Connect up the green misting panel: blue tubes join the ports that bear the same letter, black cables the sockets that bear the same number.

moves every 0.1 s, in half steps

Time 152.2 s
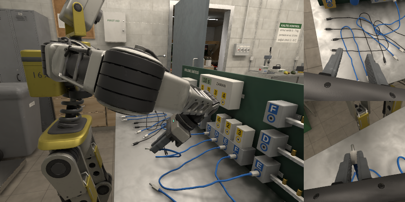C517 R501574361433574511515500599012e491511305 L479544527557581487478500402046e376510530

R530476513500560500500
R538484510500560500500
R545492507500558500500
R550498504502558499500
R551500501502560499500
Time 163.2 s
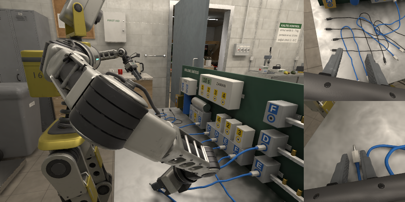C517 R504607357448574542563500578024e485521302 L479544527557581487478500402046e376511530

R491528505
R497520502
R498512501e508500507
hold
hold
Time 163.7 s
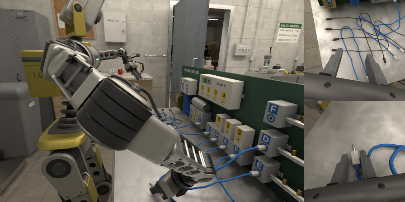C517 R503611357448574542563500578024e486522304 L479544527557581487478500402046e376510530

hold
R500500500500500500476
hold
hold
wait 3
R502492499
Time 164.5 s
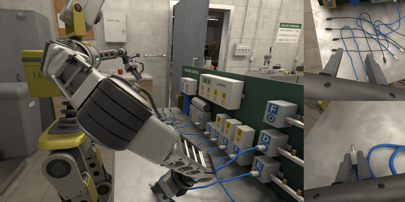C517 R503611357448574542563500578012e486522304 L479544527557581487478500402046e376510530

R503480498
R509462495500504500500
R510446494500510500500
R512434498501522502500
R513428499501534502500
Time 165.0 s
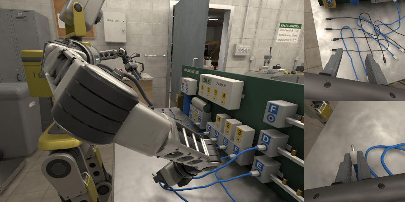C517 R505598356453574548571500570012e482517299 L479544527557581487478500402046e376510530

R515422503500546500500
R519422505500554500500
R528428505500558500500
R539436503501560502500
R555448503501560502500
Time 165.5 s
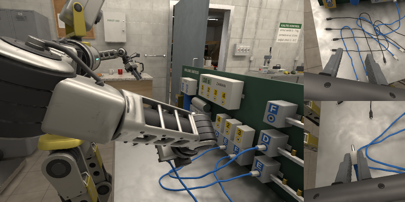C517 R513579357482574564597501526012e466510289 L479544527557581487478500402046e376510530

R569460504500560500500
R580468503500560500500
R586470502500560500500
R588472501499560498500
R587472499499560498500
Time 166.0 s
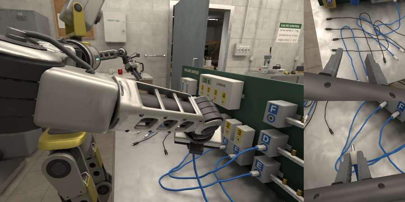C517 R535570358519575564596500471012e464509289 L479544527557581487478500402046e376510530

R581468497500560500500
R579462497500560500500
R574456497500560500500
R570450494500562500500
R567444492500562500500e530484513 Le501500502
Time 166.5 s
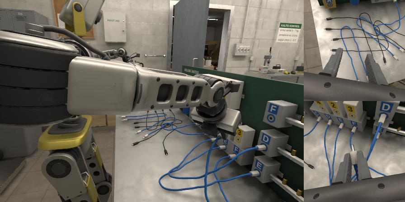C517 R555559357550575544567500425012e469508291 L479544527557581487478500402046e376510530

R564444491500560500500e538480518
R562446492500558500500
R562452492500556500500
R560462496500544500500
R556476501500532500500
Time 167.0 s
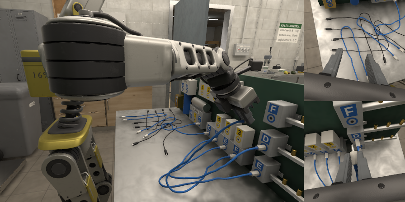C517 R571547356564575517526500403012e481504297 L479544527557581487478500402046e376510530

R550492504500518500500
R542502506
R531506506
R521504504
hold
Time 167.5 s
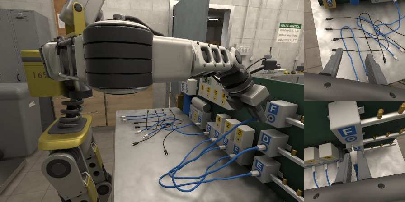C517 R580547357565575514521500402012e489503303 L479544527557581487478500402046e376510530

hold
hold
hold
R508500502
R514498504500502500500
R516498504
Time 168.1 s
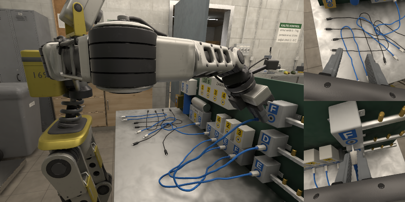C517 R582547358565575514520500402012e490503305 L479544527557581487478500402046e376510530

R516500504
R515500503
R514500504
hold
hold
hold
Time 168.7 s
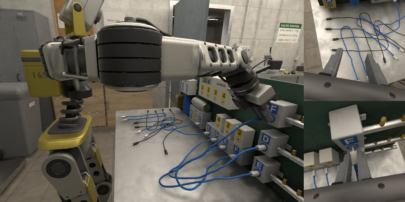C517 R585547358565575513520500402012e492503307 L479544527557581487478500402046e376510530

R513498502e502492503
R518498504501500497500
R522498506501500495500
R524498505
R525496507501500495500
